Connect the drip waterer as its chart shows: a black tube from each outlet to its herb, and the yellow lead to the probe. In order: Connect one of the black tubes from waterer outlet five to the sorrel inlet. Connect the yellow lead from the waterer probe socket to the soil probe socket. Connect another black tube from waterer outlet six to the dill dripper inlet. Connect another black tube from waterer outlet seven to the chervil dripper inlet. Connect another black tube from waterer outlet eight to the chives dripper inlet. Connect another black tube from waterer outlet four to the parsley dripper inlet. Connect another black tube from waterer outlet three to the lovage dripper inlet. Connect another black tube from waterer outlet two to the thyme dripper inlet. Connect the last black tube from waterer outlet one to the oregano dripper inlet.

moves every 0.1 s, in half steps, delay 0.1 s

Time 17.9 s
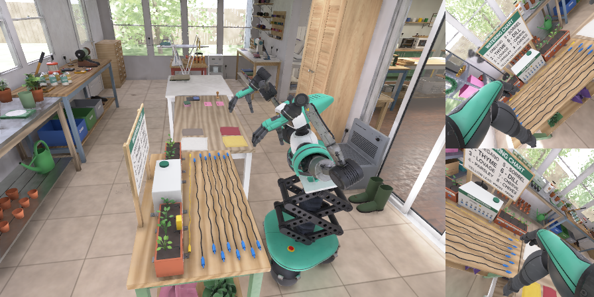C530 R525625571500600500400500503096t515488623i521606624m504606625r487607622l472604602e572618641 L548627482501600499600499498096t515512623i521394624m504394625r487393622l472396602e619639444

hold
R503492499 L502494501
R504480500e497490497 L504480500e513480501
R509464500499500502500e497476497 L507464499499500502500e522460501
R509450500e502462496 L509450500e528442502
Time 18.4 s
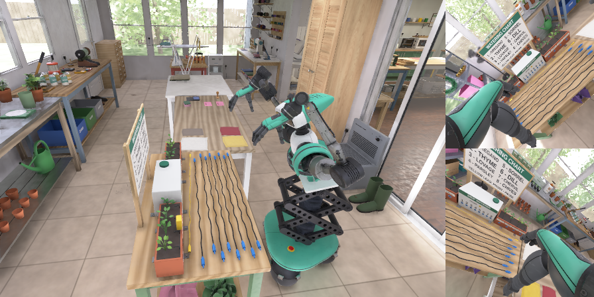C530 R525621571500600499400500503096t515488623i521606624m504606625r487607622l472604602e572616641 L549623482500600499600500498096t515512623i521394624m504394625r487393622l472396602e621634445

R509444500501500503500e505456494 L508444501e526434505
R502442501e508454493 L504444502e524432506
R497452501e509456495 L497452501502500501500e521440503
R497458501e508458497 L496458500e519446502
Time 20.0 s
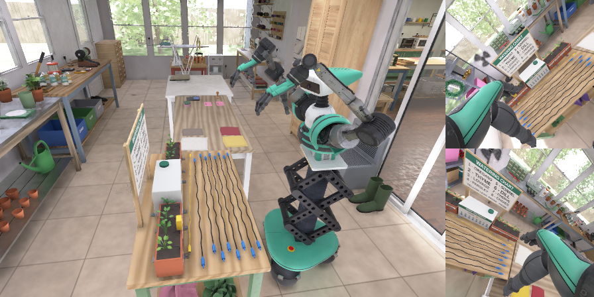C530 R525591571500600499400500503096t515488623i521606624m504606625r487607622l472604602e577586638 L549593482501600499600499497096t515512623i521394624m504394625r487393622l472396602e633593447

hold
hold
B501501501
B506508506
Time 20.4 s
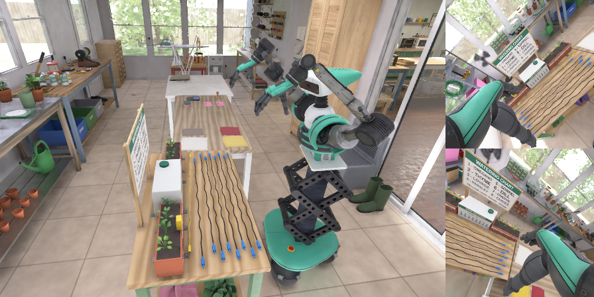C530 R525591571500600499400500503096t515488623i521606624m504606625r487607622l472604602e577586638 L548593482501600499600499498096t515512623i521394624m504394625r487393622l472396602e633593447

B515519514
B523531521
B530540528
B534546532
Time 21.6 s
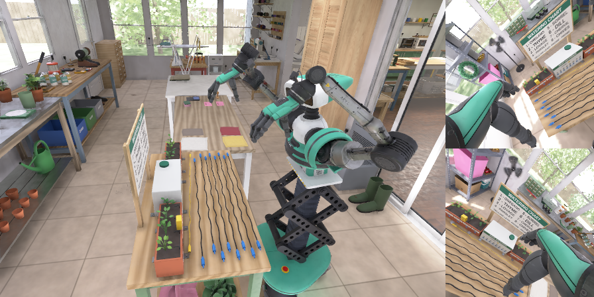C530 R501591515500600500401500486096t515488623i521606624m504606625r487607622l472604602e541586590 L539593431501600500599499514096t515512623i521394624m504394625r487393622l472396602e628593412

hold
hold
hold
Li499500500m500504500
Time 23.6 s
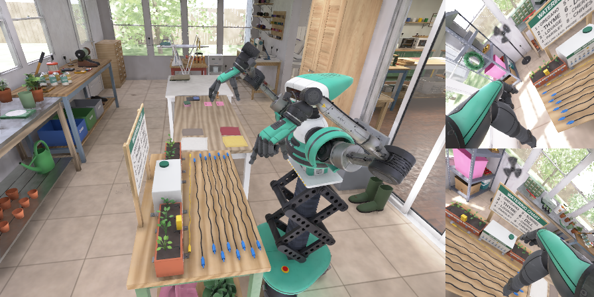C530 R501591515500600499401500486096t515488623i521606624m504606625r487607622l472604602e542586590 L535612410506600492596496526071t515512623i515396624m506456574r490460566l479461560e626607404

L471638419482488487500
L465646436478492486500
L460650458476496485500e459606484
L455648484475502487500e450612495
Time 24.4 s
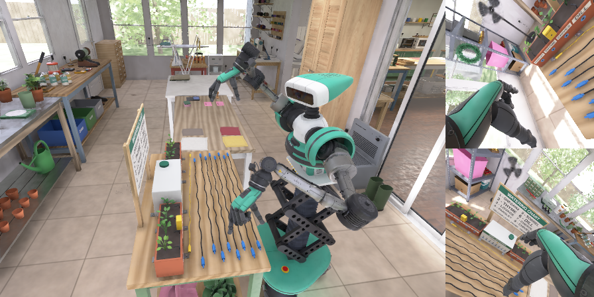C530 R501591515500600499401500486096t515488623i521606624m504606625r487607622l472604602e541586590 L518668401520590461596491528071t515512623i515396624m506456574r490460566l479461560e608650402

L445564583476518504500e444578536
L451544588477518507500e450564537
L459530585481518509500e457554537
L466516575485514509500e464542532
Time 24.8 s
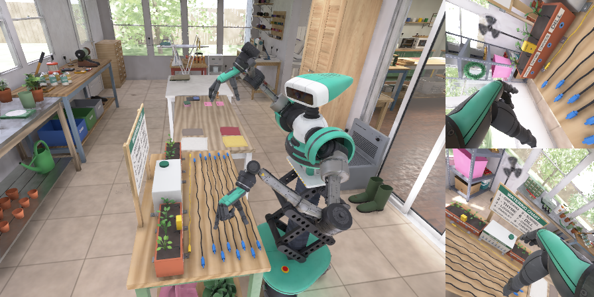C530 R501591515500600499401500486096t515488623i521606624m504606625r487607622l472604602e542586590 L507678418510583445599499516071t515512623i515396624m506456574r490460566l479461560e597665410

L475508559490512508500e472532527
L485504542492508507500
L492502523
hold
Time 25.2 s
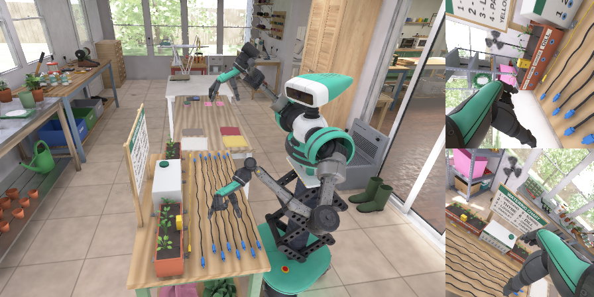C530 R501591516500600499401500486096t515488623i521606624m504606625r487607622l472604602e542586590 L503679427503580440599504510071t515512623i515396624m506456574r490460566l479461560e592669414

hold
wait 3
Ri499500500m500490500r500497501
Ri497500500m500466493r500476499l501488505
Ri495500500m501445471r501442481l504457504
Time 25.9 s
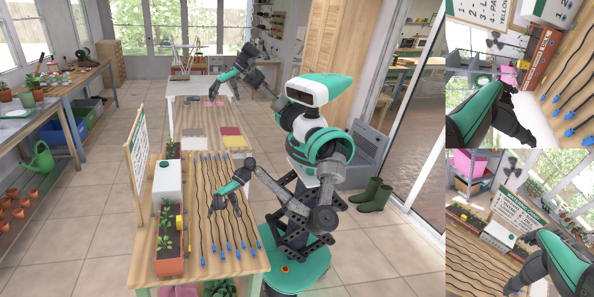C530 R501591515500600499401500486096t515488623i520606624m504599625r487604622l472604602e542586590 L503679427503580440599504510071t515512623i515396624m506456574r490460566l479461560e592669414

Ri495500500m502452457r502441455l507438480
Rm502475462r503464450l505451456
Rm501493481r501490469l503480458
Rm500498493r501499490
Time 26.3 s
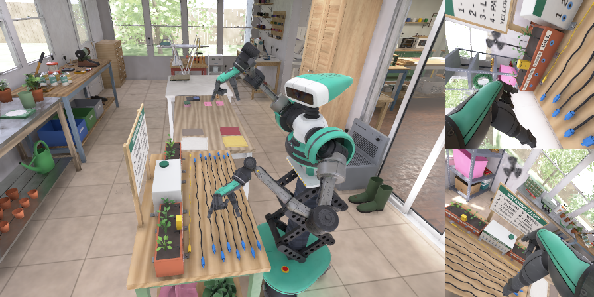C530 R501591515500600499401500486072t515488623i515605624m506544581r490540575l478538574e542586590 L503679427503580440599504510071t515512623i515396624m506456574r490460566l479461560e592669414

Rm500499495r500500498l501501494
Rm500500496r500500498l501500498
R501500498498500499500r500500498l500500498
R500504489493498497500r500500498
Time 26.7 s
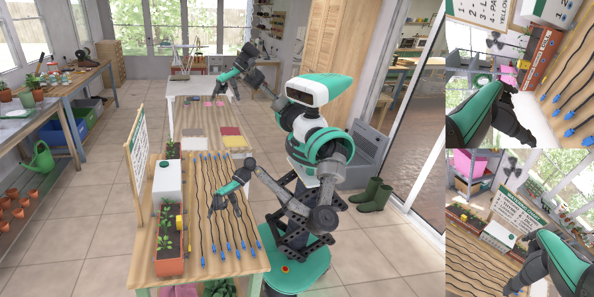C530 R501591515500600499401500486072t515488623i515605624m506543575r490539569l479539562e541586590 L503679427503580440599504510071t515512623i515396624m506456574r490460566l479461560e592669414

R501510478485498495500r500500498
R501514470477496492500l500500499
R505516460470496489500e489518510
R507518451464494483500r500501499e488520512
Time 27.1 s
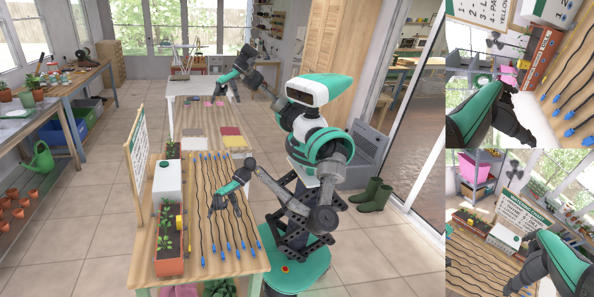C530 R501593510505599487401503483072t515488623i515605624m506544575r490539567l479539560e539590591 L503679427503580440599504510071t515512623i515396624m506456574r490460566l479461560e592670414

R512516444457494478500e483528512
R517510438451496473500e479536512
R523504436442498467500e477542516
R527496435438500458500e478546519
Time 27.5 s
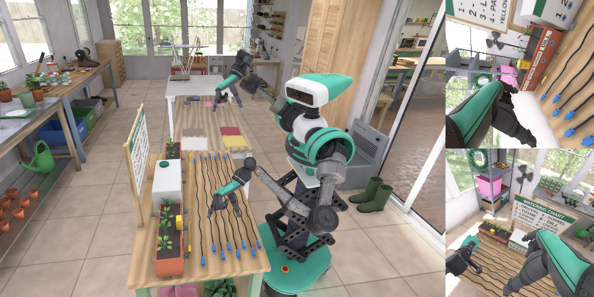C530 R505595497521588458403512478072t515488623i515605624m506544575r490540567l479539560e535596594 L503679427503580440599504510071t515512623i515396624m506456574r490460566l479461560e592669414

R532484440433502450500e477554521
R531470446428502441500e480554524
R528456458426504431500e481562527
R519442473424506421500e483566527
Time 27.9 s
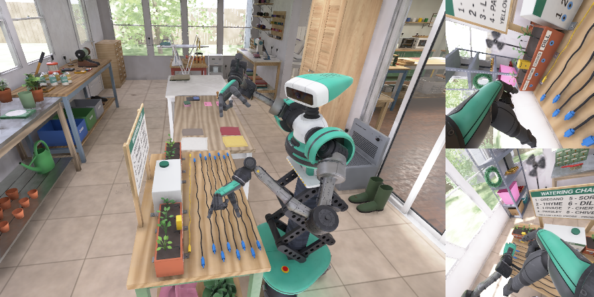C530 R512590483545546424411534468072t515488623i515605624m506544575r490540567l479539560e531607598 L503679427503580440599504510071t515512623i515396624m506456574r490460566l479461560e592669414

R508430493423506414500e486570526
R491424511422504405500e489574528
R472422533421504398500e495574531
R450432556422502392500e499578532
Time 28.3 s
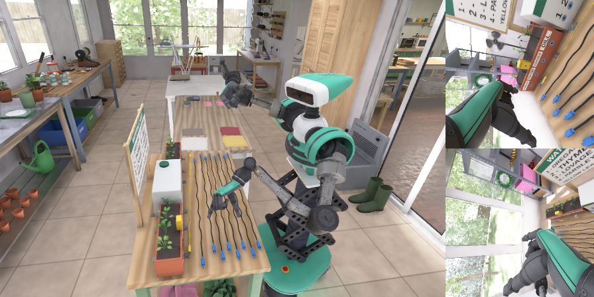C530 R512572482547470417440558445072t515488623i515605624m506544574r490540567l479539560e529621603 L503679427503580440599504510071t515512623i515396624m506456574r490460566l479461560e592669414

R429440578421500389500
R409462593422498387500
R395486606420498387500
R385516617420496387500
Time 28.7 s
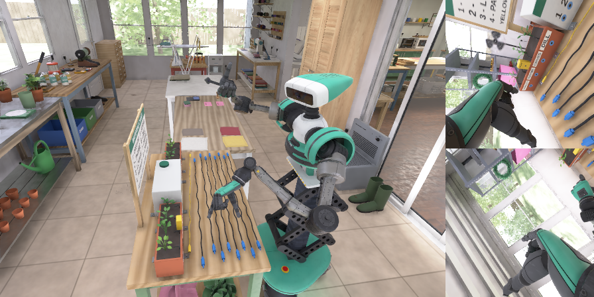C530 R495560500496412452484548414072t515488623i515605624m506544574r490540567l479539560e531635610 L503679427503580440599504510071t515512623i515396624m506456574r490460566l479461560e592670414

R384544625418496390500e522572530
R387574629416498394500e526568529
R396600626417502398500e531562529
R412624620417506403500e531558527
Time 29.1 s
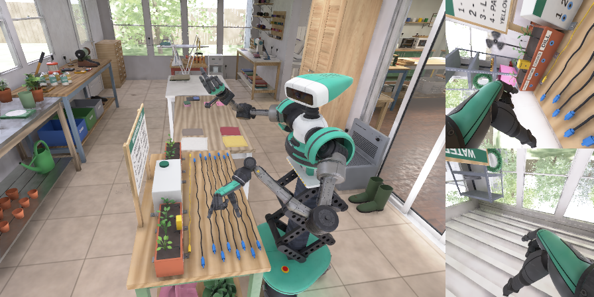C530 R469571527430428501504494400072t515488623i515605624m506544574r490540567l479539560e536648617 L503679427503580440599504510071t515512623i515396624m506456574r490460566l479461560e592669414

R430642615419510408500e534552526
R448654608423514414500e536546527 L502500501
R470656600426520422500e535540525
R490658590432526427500e533534524
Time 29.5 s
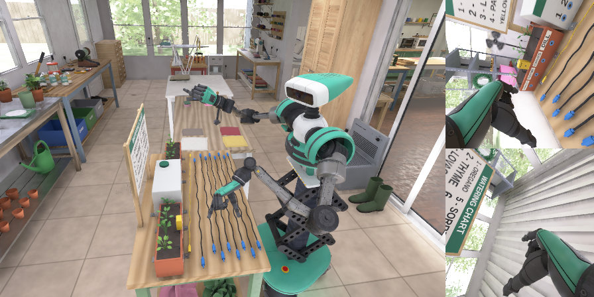C530 R455603552405492531478446419072t515488623i515605624m506544574r490540567l479539560e544658623 L503679427503580440599504510071t515512623i515396624m506456574r490460566l479461560e592669414

R506658584443530432500e532530521
R516662582463534432500e532524521
R524668581484534429500
R537658574497530430500
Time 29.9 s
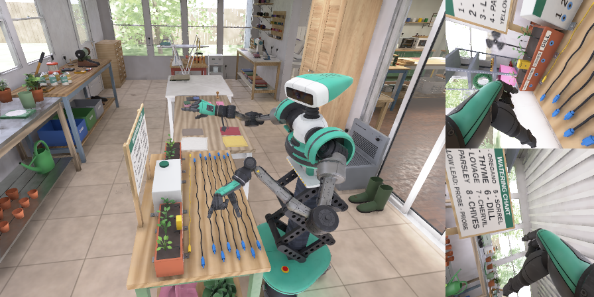C530 R457638570423548543436442449072t515488623i515605624m506544574r490540567l479539560e551663629 L503679427503580440599504510071t515512623i515396624m506456574r490460566l479461560e592670414

R548638564500526436500
R555616553502522442500
R556596545503518449500
R553576537504514458500
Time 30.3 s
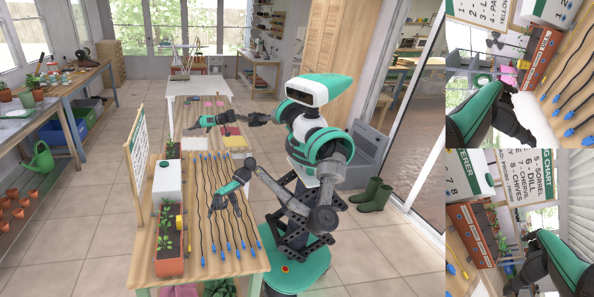C530 R468667583458574553410476463072t515488623i515605624m506544574r490540567l479539560e556664632 L503679427503580440599504510071t515512623i515396624m506456574r490460566l479461560e592670414

R546558530504512467500
R535540520503508475500
R523524513501506483500
R510510507
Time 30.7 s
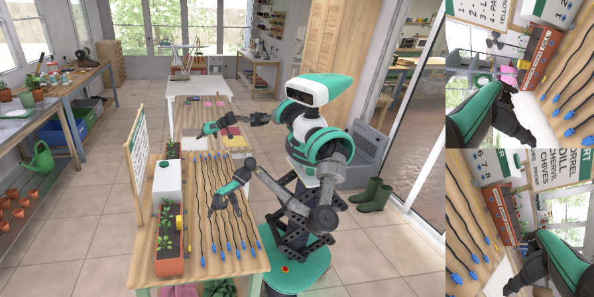C530 R477678589478580557405496469072t515488623i515605624m506544574r490540567l479539560e558665634 L503679427503580440599504510071t515512623i515396624m506456574r490460566l479461560e592670414

R503502503502502496500
R502500501501500498500
hold
hold
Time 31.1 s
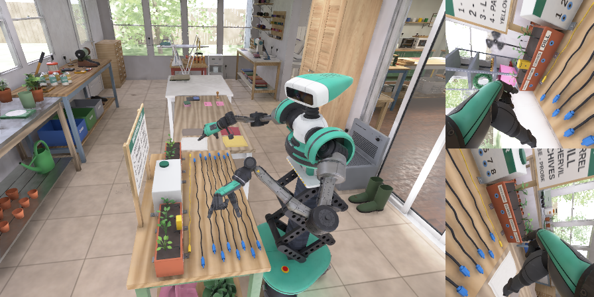C530 R478679589481580557405499470072t515488623i515605624m506544574r490540567l479539560e558665634 L503679427503580440599504510071t515512623i515396624m506456574r490460566l479461560e592670414

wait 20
L495510491499504497500
L492526479501508494500
L486546463502512490500
L481562450504514486500
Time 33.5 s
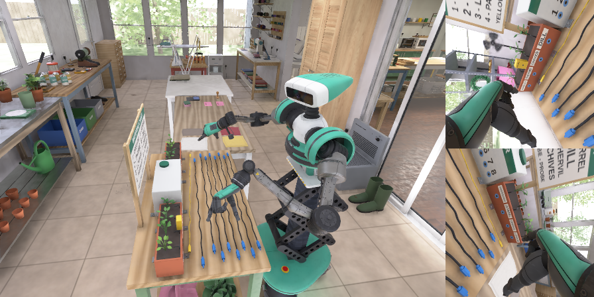C530 R478679589481580557405499470072t515488623i515605624m506544574r490540567l479539560e558665634 L502684423503580440600500505071t515512623i515396624m506456574r490460566l479461560e594669413

L476576441505518485500
L474582436505520485500
L473580444504518486500
L476572456504514491500
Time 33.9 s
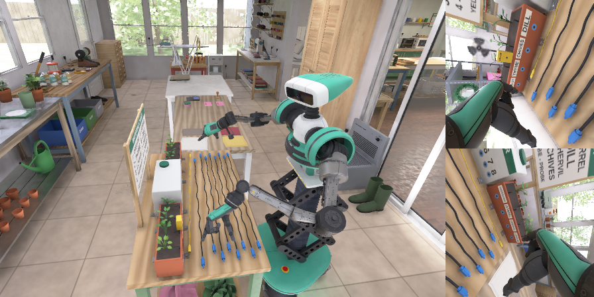C530 R478679589481580557405499470072t515488623i515605624m506544574r490540567l479539560e558665634 L497700411505581442599488493071t515512623i515396624m506456574r490460566l479461560e597669412

L480558476502508495500
L484544491
L489538500
L496536500
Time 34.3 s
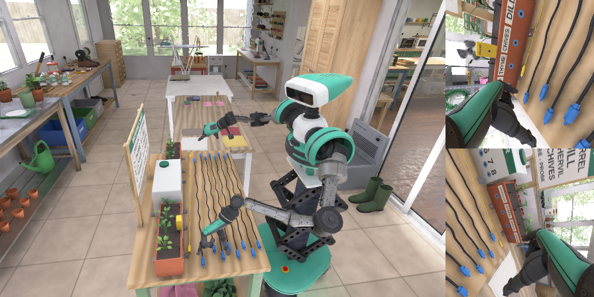C530 R478679589481580557405499470072t515488623i515605624m506544574r490540567l479539560e558665634 L493711407506582443598486489071t515512623i515396624m506456574r490460566l479461560e596671414

L500534500
L503526499
L508512501
L514502504
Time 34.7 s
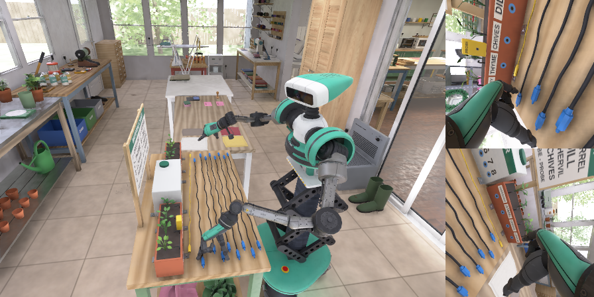C530 R478679589481580557405499470072t515488623i515605624m506544574r490540567l479539560e558665634 L494716407506582443598486489071t515512623i515396624m506456574r490460566l479461560e597673414

L523498504
L527500503
L527500503
L523498504
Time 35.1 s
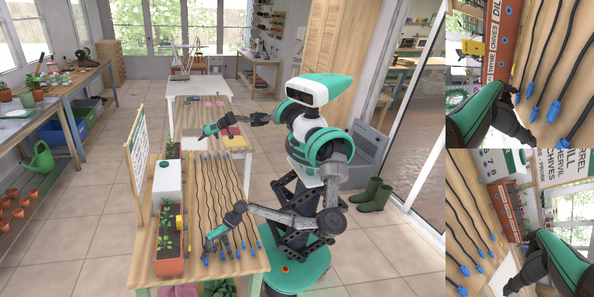C530 R478679589481580557405499470072t515488623i515605624m506544574r490540567l479539560e558665634 L499716408505582443598486489071t515512623i515396624m506456574r490460566l479461560e601672412

L514500502
L506496501
L498486499
L488472508
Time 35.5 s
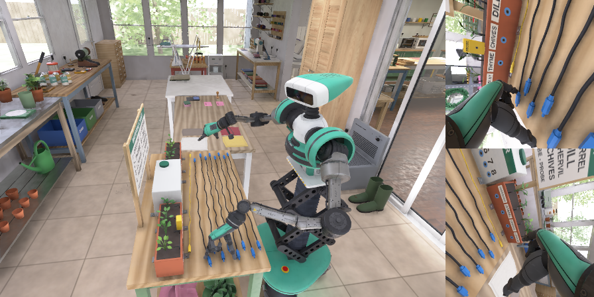C530 R478679589481580557405499470072t515488623i515605624m506544574r490540567l479539560e558665634 L500715408505582443598486489071t515512623i515396624m506456574r490460566l479461560e603671411

L456470548
L425476587
L409488569
L415500523
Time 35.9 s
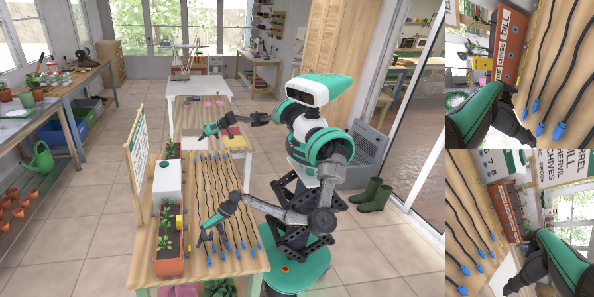C530 R478679589481580557405499470072t515488623i515605624m506544574r490540567l479539560e558665634 L487710420506582443598486489071t515512623i515396624m506456574r490460566l479461560e588675420

L449514497
R501498498 L481524494
L500524496
L504518500
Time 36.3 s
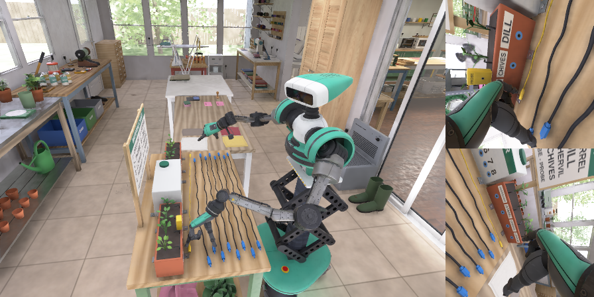C530 R478679589481580557405499470072t515488623i515605624m506544574r490540567l479539560e558665634 L481714420506582443598486489071t515512623i515396624m506456574r490460566l479461560e583676424

L511510500
L519506502
L527504503
L531504503i500498499
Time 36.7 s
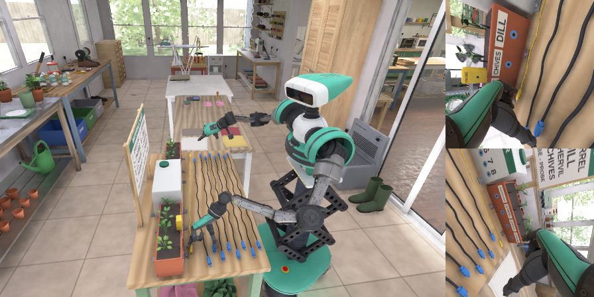C530 R478679589481580557405499470072t515488623i515605624m506544574r490540567l479539560e558665634 L484716420505582443598486489071t515512623i515396624m506456574r490460566l479461560e586677422

L531500503
L530500502
L521500503
L508498501
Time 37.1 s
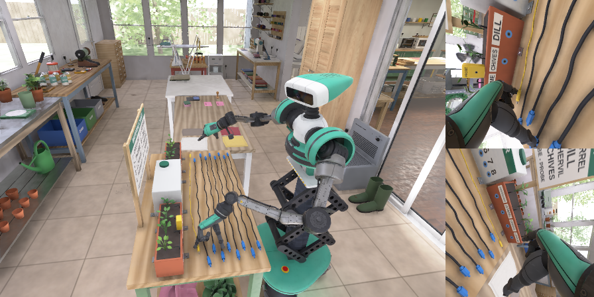C530 R478679589481580557405499470072t515488623i515605624m506544574r490540567l479539560e558665634 L490716421505582443598486489070t515512623i515398625m506456574r490460566l479461560e591677420

L498486499i500495499
L492470499
L494462499i500498499e490484493
L497464501
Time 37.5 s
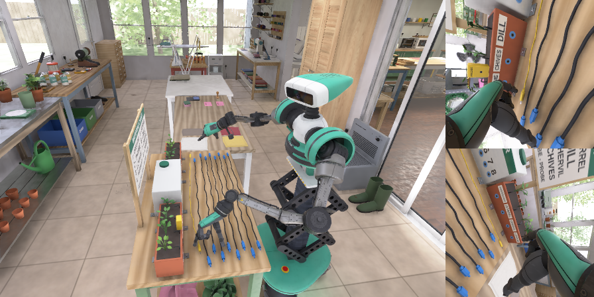C530 R478679589481580557405499470072t515488623i515605624m506544574r490540567l479539560e558665634 L489711421505582443598486489072t515512623i515394623m506456574r490460566l479461560e590676419

L500476500
hold
hold
hold
hold
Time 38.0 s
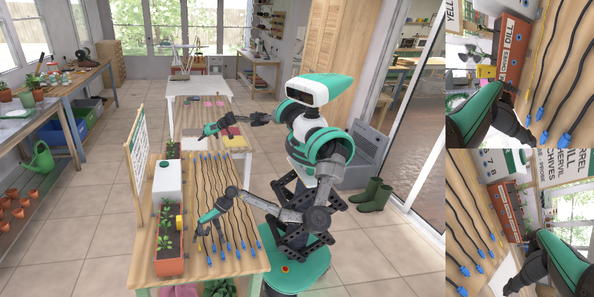C530 R478679589481580557405499470072t515488623i515605624m506544574r490540567l479539560e558665634 L489709421505582443598486489072t515512623i515394623m506456574r490460566l479461560e589674419

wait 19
R498502499t500504501i500490502 L501498498t500496501i500511502
R494506499t500510501i500484501 L502498496499498502500t500490501i500517500
R489512500500502500500t500511501i500484496 L501500494499496502500t500488501i500516495
R487518499t500511500i500488490 L499502493500494504500t500489500i500513488
R484524497499502502500t500510495i501489484 L500500491500494504500t500490494i501512484
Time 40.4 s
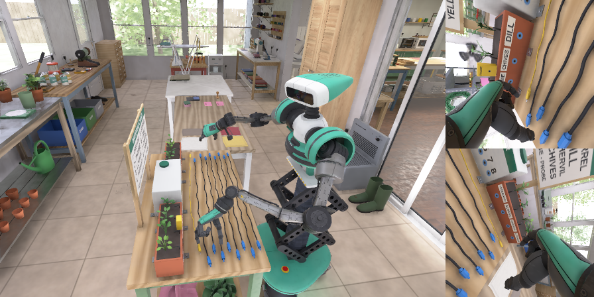C530 R476681589482580557404499471050t515500624i515585620m506544574r490540567l479539560e558666633 L489709420505582443599488492049t515500624i515415619m506456574r490460566l479461560e589675419

R480530495499502502500t500512487i501490487 L500500489498492504500t500488487i501511489
R473534497499504502500t500512484i501490493 L500500485498490505500t500488484i501510495
R469540495499504502500t500510487i501490498 L500502485497488507500t501490488
R468542494501504503500t501511494i501495500 L499502482497486507500t501489494i501505500
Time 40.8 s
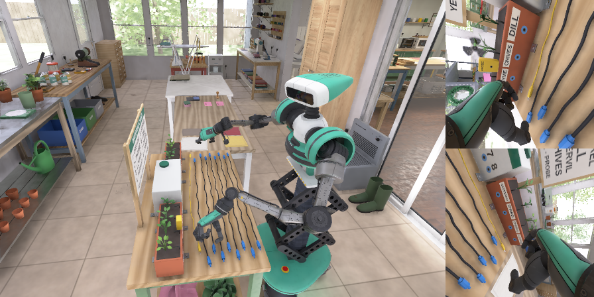C530 R471689588483580557404498473027t516516609i517572608m506544574r490540567l479539560e557669630 L489709417506581442600492499026t516484609i517429608m506456574r490460566l479461560e590675419

R468544494501504503500t502510498i501495500 L500504480497486507500t501490498i501505500
R467544496499504502500t501506500i500499500 L501502478499486508500t500495499i500501499
R467544496499504502500t500503498i501494497m500500498r500500498l500500499 L501502478498486510500t500497498i501506497m500500499r500500499l500500499
R467542496499504502500t499496499i500498500m501500500r500500499l501500500 L500500480496486509500t500504500i500502500m501500500r499500500l501500500
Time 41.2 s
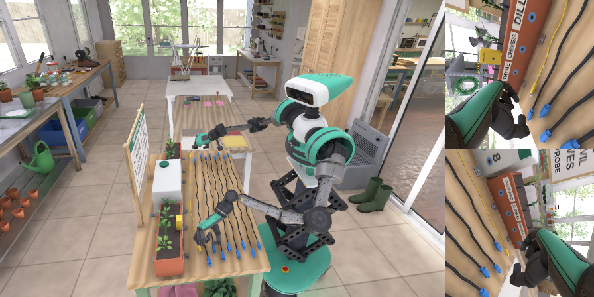C530 R464698587484580558403498476016t517525607i517567607m506544574r490540566l479539560e555672625 L489709413507581441600498509016t517475606i517433607m506456574r490460566l478461559e590676419

R468540494499504502500t500501500m500500501 L499502484497486507500t501498500i500501501m500500501r499500500
R471536496498504504500t501503501m500500501r500500501 L500502485498488505500t501497501m500500501r500500501l500500501
R476532496 L500500487498490505500
R481526498501502503500t501504498i501495498m500500499r500500499l500500499 L500500489498492504500t500494498i501507498m500500499r500500499l500500499
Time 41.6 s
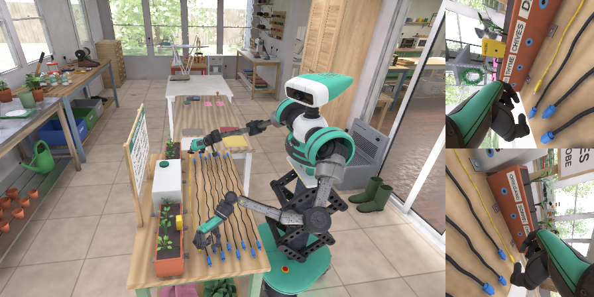C530 R458706587485580558402496479014t517526607i517566608m506544574r490540566l479539560e553675620 L489710409509580441598502518013t518473607i517434608m506456575r490460567l478461560e590677420

R486520498t500501500i499500500m499500500r499500500l499500500 L501500492498494504500t500499500i500500501r500500499l501500500
R489514500500502500500i500501500m500500501r499500500 L501500494499496502500i500499500
R492510499m500500501r500500501 L500502496499498502500m500500501
R496506498l501500500
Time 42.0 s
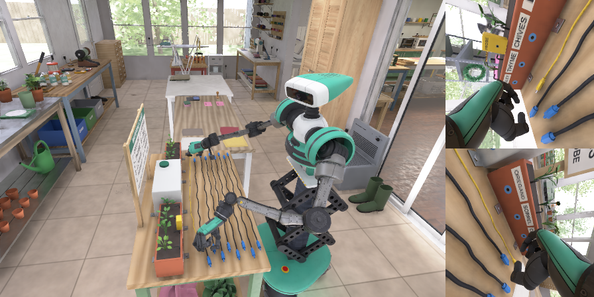C530 R456710586485580558402496480012t517528607i518566607m506543575r490540566l478539560e551676617 L489710408509580440598504521011t518472607i518435607m506456574r490460566l479461560e590677421

R500504500499500502500 L500504500
L502502501
hold
R500500500
